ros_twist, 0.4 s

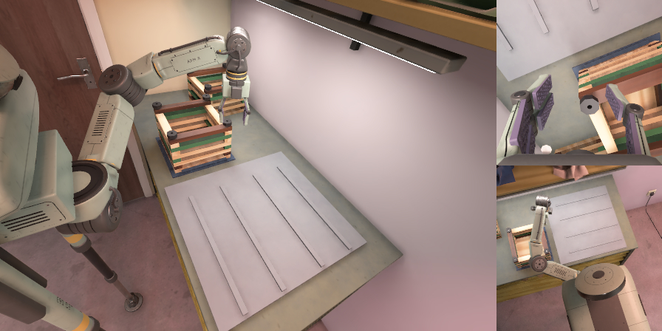R 695 163 231, 0 1 -100, -92 39 0, 70. Base. Camera 357 -448 674, 41 59 -69, 87 -49 10

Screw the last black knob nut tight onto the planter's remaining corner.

twist: {linear: {x: -0.001, y: -0.118, z: 0.005}, angular: {x: 0.00, y: 0.00, z: 0.00}}
gripper: {position: 0.070}
cmd_vel: {linear: {x: 0.000, y: 0.000}, angular: {z: 0.000}}
